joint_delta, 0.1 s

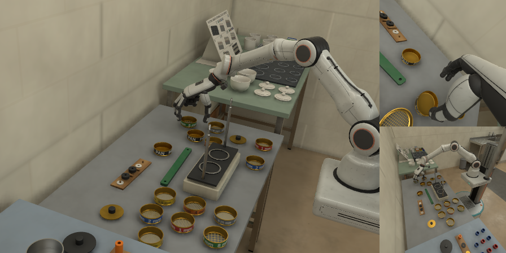R joints 27 50 70 29 45 -85, 779 -248 850, 0 -1 -100, 95 30 0, 96, tips 21 8 177, 34 125 178, 8 126 178, -14 57 94, -31 55 85. Torso joints 493. Base. Camera 223 1408 1688, 29 -84 -45, -93 -37 9

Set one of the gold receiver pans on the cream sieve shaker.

R527528486511573364501t500500500i500500500m500500500r500500500l501500500 B500500500
